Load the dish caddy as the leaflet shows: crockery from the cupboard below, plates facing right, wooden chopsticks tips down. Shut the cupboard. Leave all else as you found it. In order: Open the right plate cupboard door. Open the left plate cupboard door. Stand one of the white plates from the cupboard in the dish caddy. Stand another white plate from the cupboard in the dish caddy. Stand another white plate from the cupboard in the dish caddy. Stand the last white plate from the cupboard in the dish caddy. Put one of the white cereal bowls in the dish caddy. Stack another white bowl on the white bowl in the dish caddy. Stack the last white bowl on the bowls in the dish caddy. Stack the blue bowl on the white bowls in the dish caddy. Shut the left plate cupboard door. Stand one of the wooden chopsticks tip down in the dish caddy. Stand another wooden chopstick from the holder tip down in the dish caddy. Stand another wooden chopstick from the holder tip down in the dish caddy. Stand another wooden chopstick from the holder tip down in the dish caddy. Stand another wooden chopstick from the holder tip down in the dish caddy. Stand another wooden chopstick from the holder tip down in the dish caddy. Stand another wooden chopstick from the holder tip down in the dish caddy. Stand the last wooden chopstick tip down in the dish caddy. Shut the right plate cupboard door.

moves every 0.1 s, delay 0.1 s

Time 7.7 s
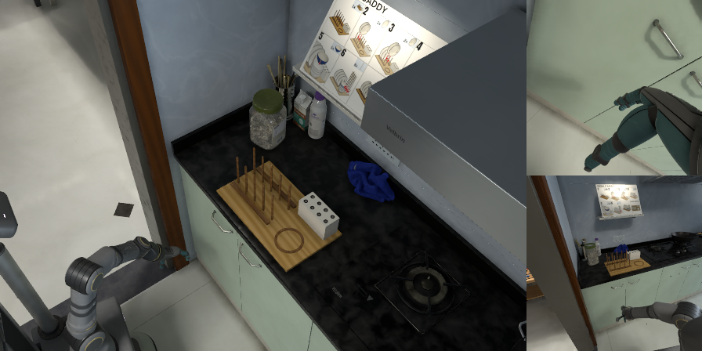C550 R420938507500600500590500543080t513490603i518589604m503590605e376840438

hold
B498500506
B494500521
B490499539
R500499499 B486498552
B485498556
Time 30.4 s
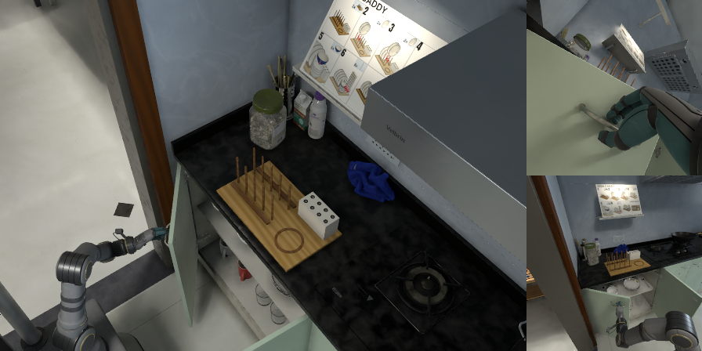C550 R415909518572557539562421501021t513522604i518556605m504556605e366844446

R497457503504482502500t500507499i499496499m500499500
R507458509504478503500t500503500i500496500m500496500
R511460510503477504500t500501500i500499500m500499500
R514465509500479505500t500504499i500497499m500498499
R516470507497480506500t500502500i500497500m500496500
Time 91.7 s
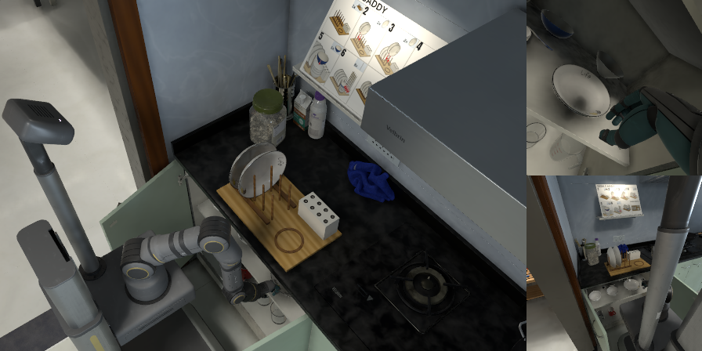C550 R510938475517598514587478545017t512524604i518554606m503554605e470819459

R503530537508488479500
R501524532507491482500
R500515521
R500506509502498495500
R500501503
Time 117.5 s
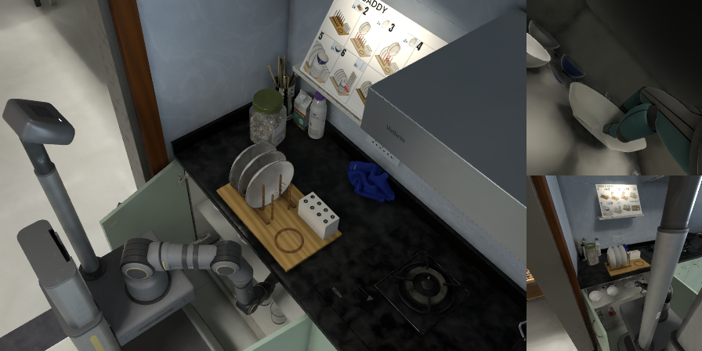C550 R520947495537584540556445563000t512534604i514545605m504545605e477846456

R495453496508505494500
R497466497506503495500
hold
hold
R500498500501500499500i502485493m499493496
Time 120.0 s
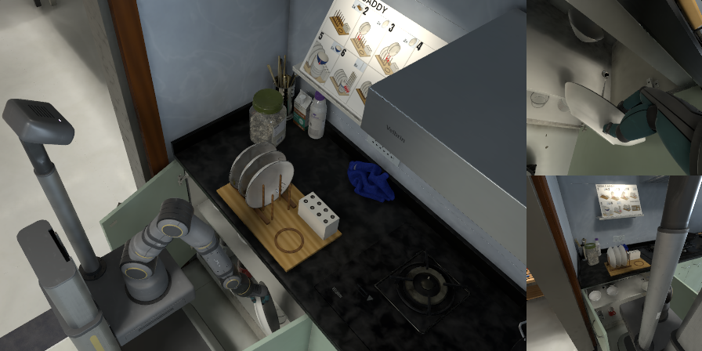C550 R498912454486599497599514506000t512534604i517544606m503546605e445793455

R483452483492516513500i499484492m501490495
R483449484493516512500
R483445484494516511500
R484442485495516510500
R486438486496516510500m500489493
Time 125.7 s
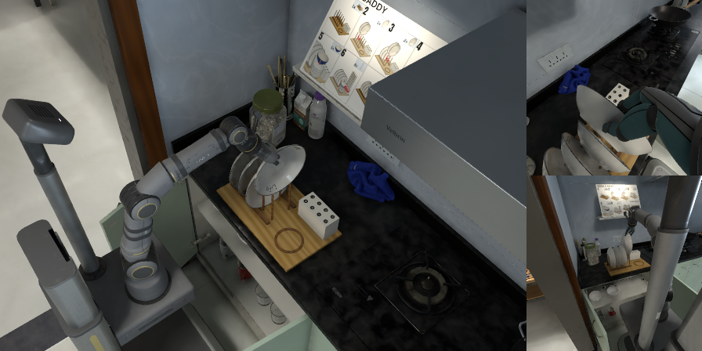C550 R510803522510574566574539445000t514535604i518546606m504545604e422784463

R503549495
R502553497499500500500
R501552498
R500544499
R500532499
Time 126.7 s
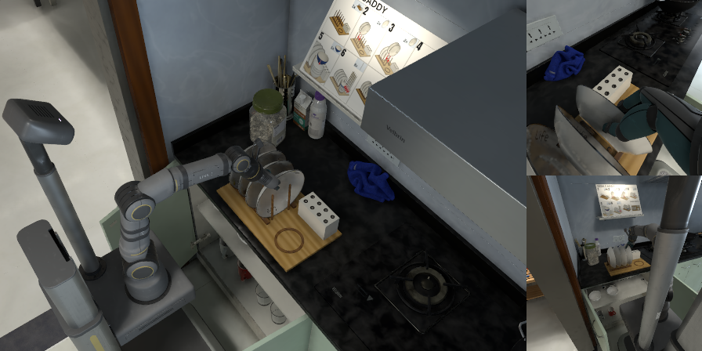C550 R511832521509575565574538445000t513535604i518546606m504545604e419784462

R501499498501500500500t501519491i499486494m500495498
R502499497t500507497i500495498m500498499
Rt500499500i499500500m500501500
R502497495i499501500
R502484480t500499500i499502500m500502500
R505472464t500501500i499500500m500500499
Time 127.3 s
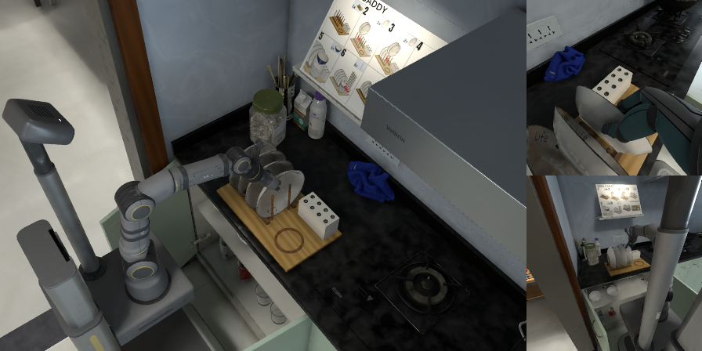C550 R511832521509575566574539445001t514533604i519547606m504546604e419784462

R509470454498499496500t500498500i499502500m500503500
R513480455495496491500t500497499i500503499
R514497465492493486500t499492500i500507499m500508501
R512510474491490484500t499497500i500502499m500502501
R509520483491487483500t500494501i500505500m500506501
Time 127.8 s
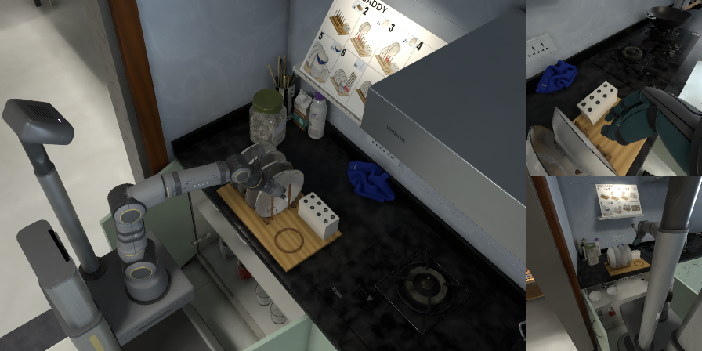C550 R515823506512576564578533446006t513530604i518550606m504549604e413783459

R507525489491486482500i500502500m500503500
R506528493490485482500t500495500i500504500m500504500
R507530496490486482500t500498500i500501500
R509532499489486482500t500497500i500502500m500502500
R510534503489487482500
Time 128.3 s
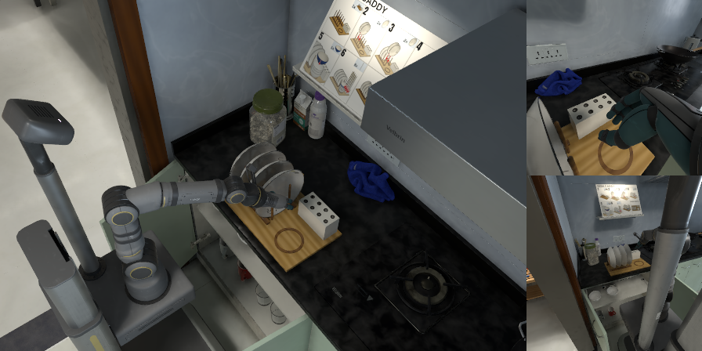C550 R519833499522580556592501462021t513523605i518556605m504556605e410783458

R511534510489486483500
R510532516490486484500
R507523514493490489500
hold
R501504503
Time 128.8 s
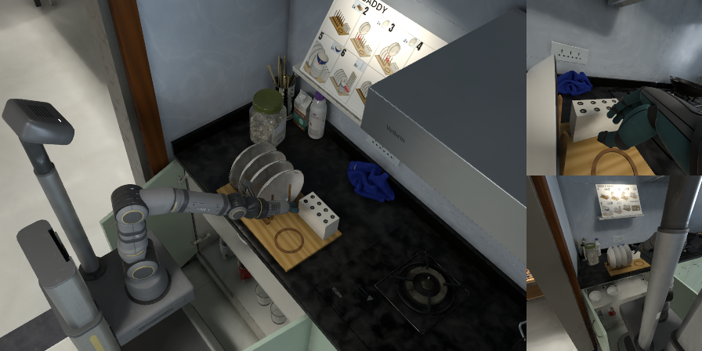C550 R523847503531582549595475482024t513521605i518557605m504557605e417783459

hold
hold
hold
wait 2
B492500500
B479500500
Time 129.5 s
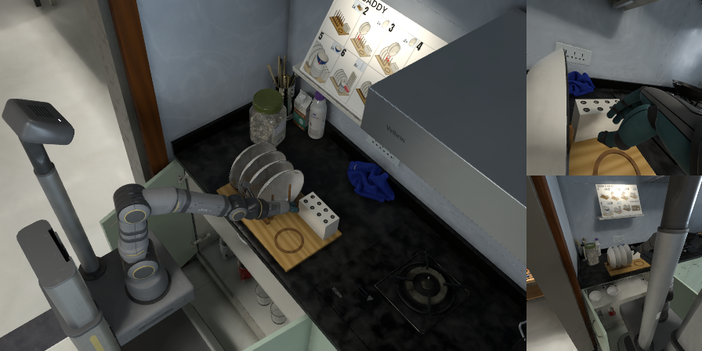C550 R523848504532581549595473484024t513521605i518557605m504557605e417783460

B463500500
B450500499
B442500499
B439500499
B440500500
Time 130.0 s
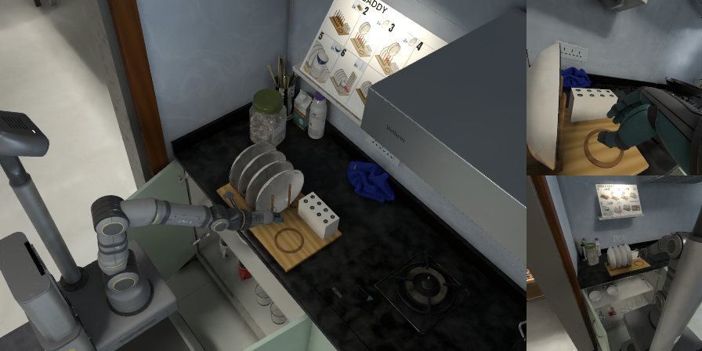C550 R510848494532582549595473483024t513521605i518557605m504557605e402783448

R501500500 B446500500
B456500500
B470500500
B486500500
hold
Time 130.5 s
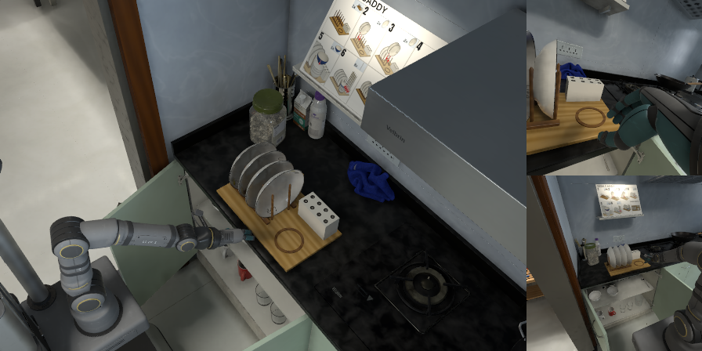C550 R487847476532581549595473483024t513521605i518557605m504557605e382783433

hold
hold
hold
hold
hold
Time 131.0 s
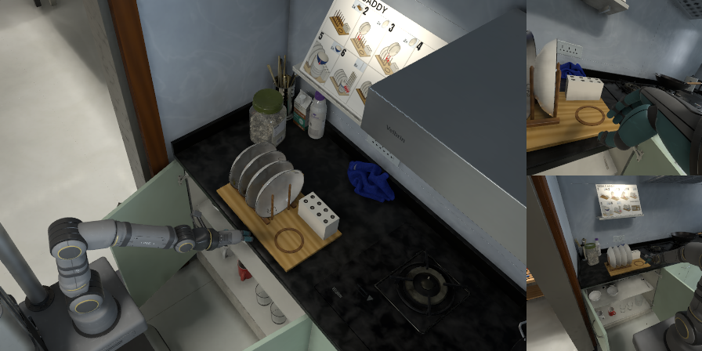C550 R487848476532581549595473483024t513521605i518557605m504557605e381783432

R501501500
R501504500e500504500
R501508500e500509500
R500514500e499515500
R500519500e499520500
R500525500e500524500
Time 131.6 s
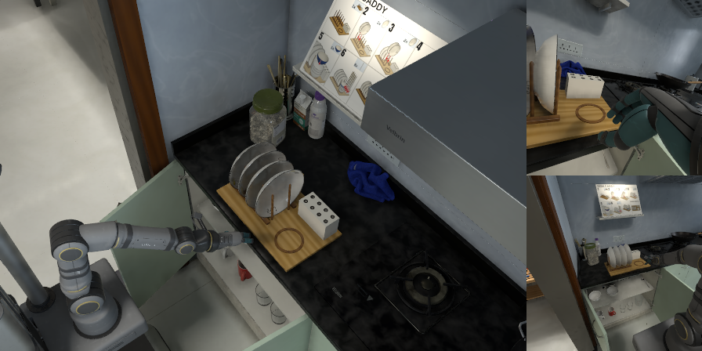C550 R487851476532581549595473483024t513521605i518557605m504557605e381786433

R501529500e501526501
R501533500e503527501
R501531500e502527501
R500530500e501527500
R500527500e500527500
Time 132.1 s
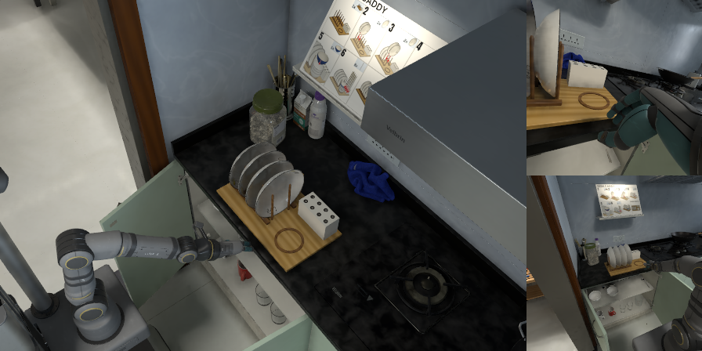C550 R487863476532581549595473483024t513521605i518557605m504557605e382796433

R500526500e499527500
R501526500e500527500
R501527499e500527500
R501526499e500527500
R501527500e500527500
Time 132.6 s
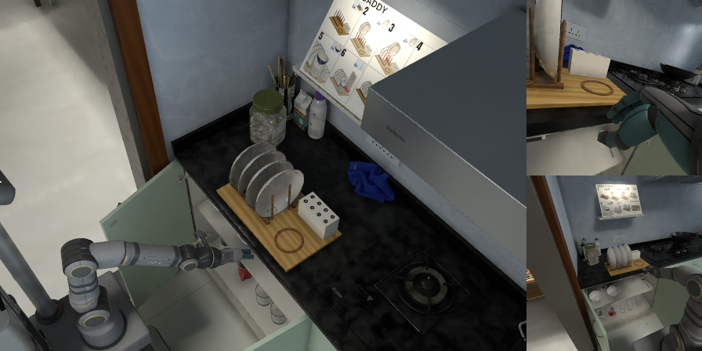C550 R487875476532581549595473483024t513521605i518557605m504557605e382808433

R500526500e500527500
R500526500e500527500
R500526500e500527500
R501527500e501527500
R501527500e500527500
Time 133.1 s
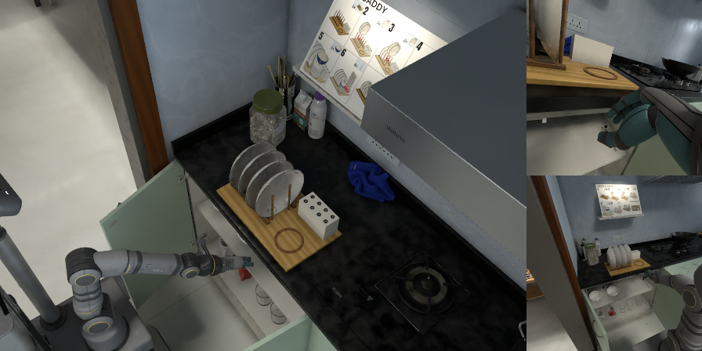C550 R487885476532581549595473483024t513521605i518557605m504557605e382819433

R501527500e500527500
R500527500e500527500
R500526500e500527500
R500527500e500527500
R501527500e500527500
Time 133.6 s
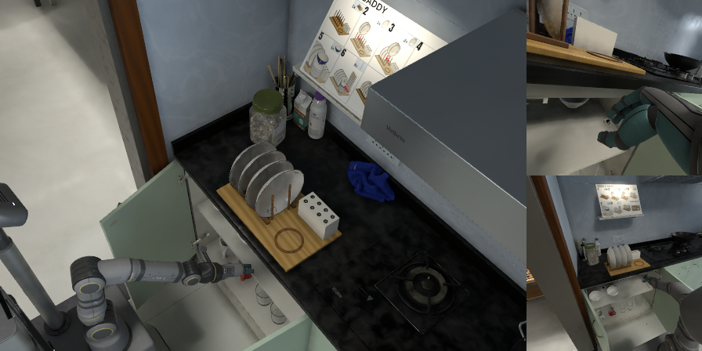C550 R487896476532581549595473483024t513521605i518557605m504557605e382830433

R501527500e500527500
R501526500e500527500
R500526500e499527500
R500525500e499527499
R500523500e498527499
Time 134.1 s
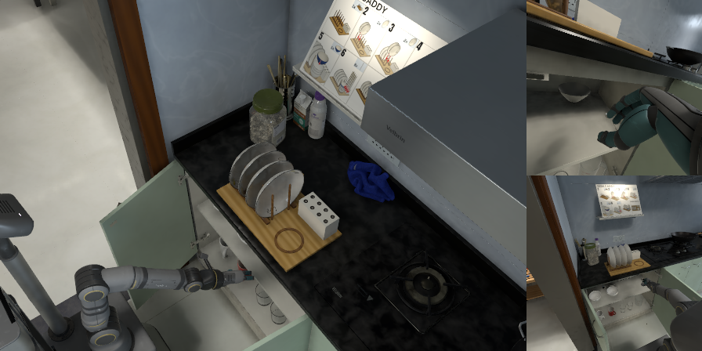C550 R487909476532581549595473483024t513521605i518557605m504557605e382842433

R500518500e497524499
R501513500e498517499
hold
hold
R500501500
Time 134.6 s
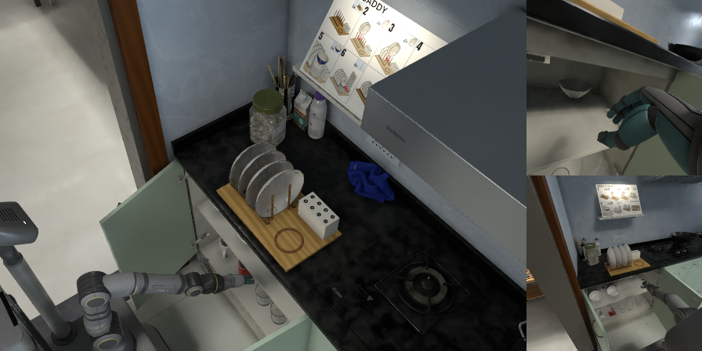C550 R487915476532581549595473483024t513521605i518557605m504557605e381851432

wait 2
R502510515498494496500
R504520531496488492500
R503529547494482490500
R501530554494481489500
R498529557494481489500
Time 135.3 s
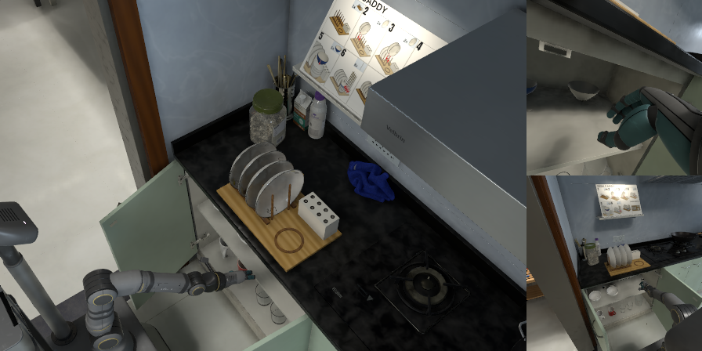C550 R488919482532581549594468492024t513521605i518557605m504557605e387852435

R496527558494481488500
R494526558493482487500
R493526558492483486500
R491525559491485484500
R489525558491486484500
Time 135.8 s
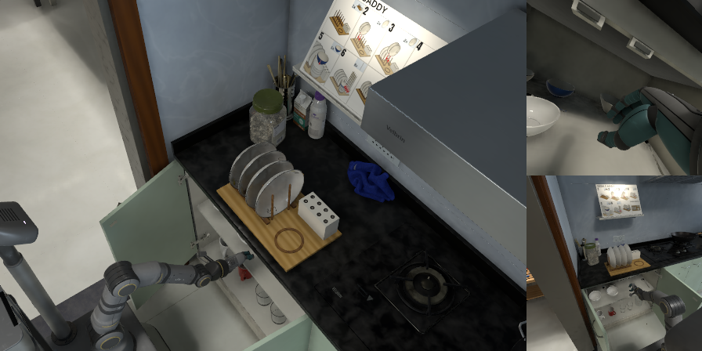C550 R486931509533581549584451523024t513521605i518557605m504557605e400857445

R486525559492487483500
R484526558492487483500
R482527559493487482500e507528541
R481526555493488483500
R486519539496492488500
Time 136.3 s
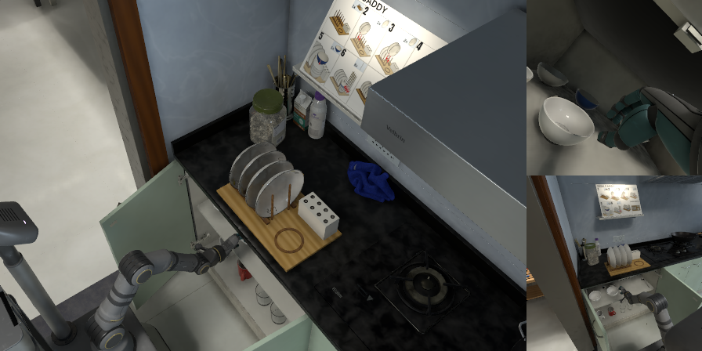C550 R482941531542578547566439543024t513521605i518557605m504557605e406867461

R492510520
hold
R499500501500499499500
hold
hold
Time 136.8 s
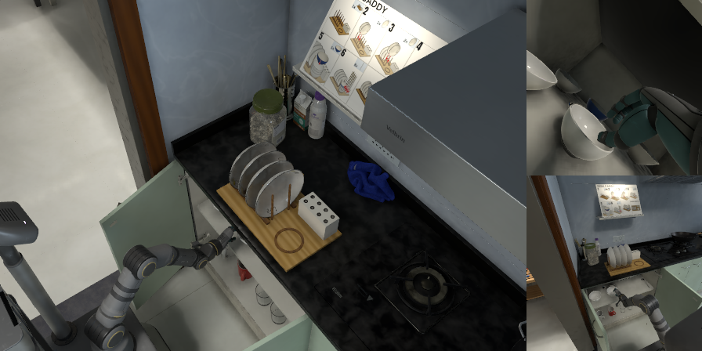C550 R477947543548574547553433552024t513521605i518557605m504557605e406872468

hold
R505514504
R509527509
R510534510500500501500
R508530508
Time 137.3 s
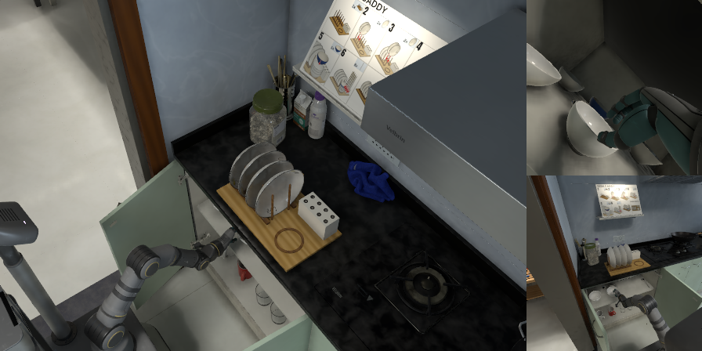C550 R479952545548574547553433552024t513521605i518557605m504557605e408875470

R505526504
R504522503
R503515502
hold
hold
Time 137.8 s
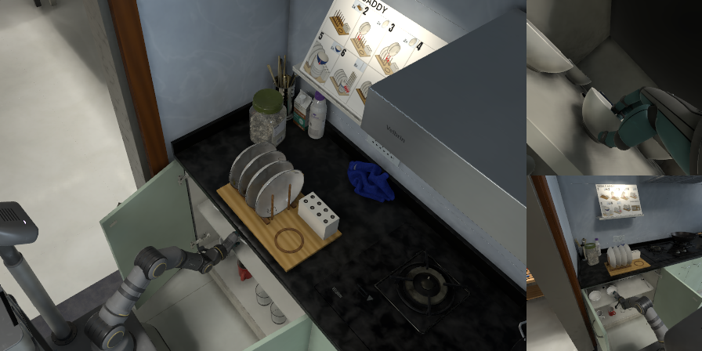C550 R481962547547575547553433552024t513521605i518557605m504557605e412884474

R500500499t500504500i500498500m500498500
Rt500507500i500495500m500496500
Rm500496500
Rt500506500i500495500m500496500
Rt500505500i500495500m500496500
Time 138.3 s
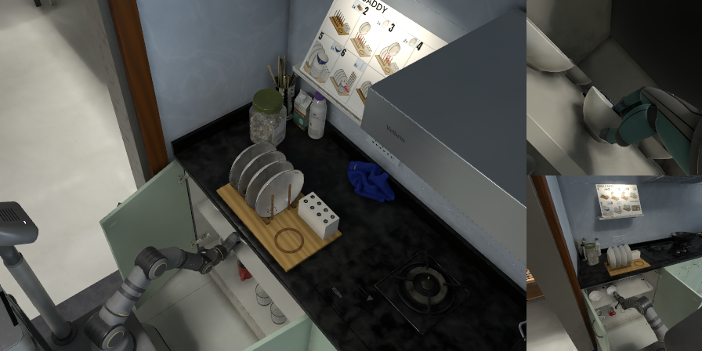C550 R481962547547575547553433552015t513526605i518553605m504554605e412884474

Rt500505500i500495500m500496500
Rt500500499i500499500m500496501
Rt500500499m500496500
Rt500502499i500498499m500499500
Rt501512497i499492498m500498499
Rt502520493i499487495m500496497
Rt502525490i499483493m500493496
R500497500
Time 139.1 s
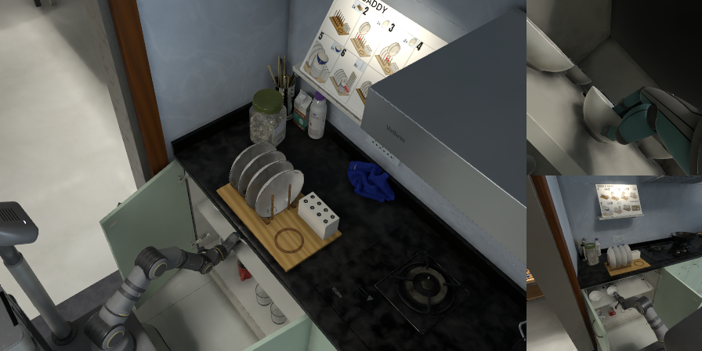C550 R481963547547575547553433552006t513530604i518549605m503548605e412884474

R500487499i499485494
R499475499500500499500
R496464497501500498500
R493458495503500497500
R490454492504500496500t505523490i498488495m501493497
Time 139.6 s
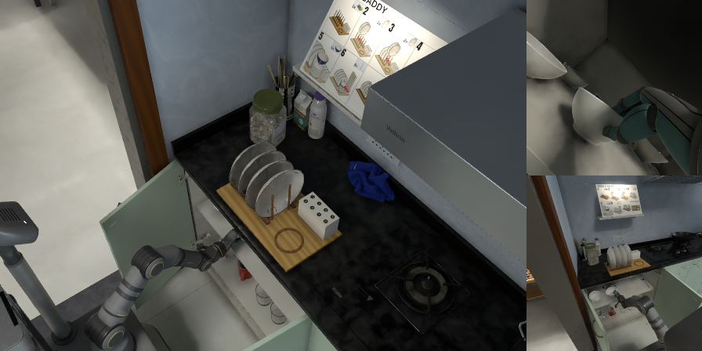C550 R480955547548574547553433552003t510531604i518546604m503549605e410880473

R489456491504500496500
R491468493503500497500
Rt507523490
hold
hold
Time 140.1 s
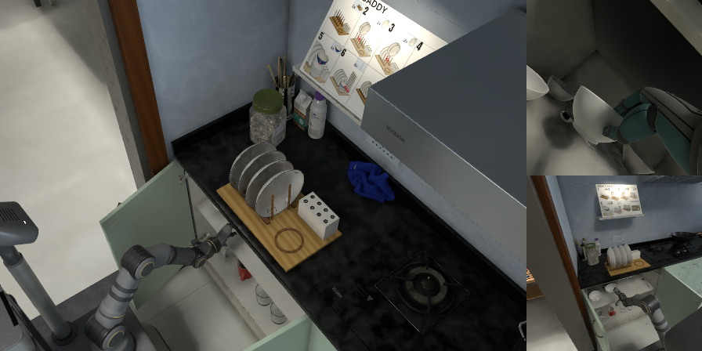C550 R477941544551570550550429549003t511531604i517546604m504548605e405870467

hold
R500490477502497499500
R498482455504494498500
R496474437506491498500
R493473433506490499500
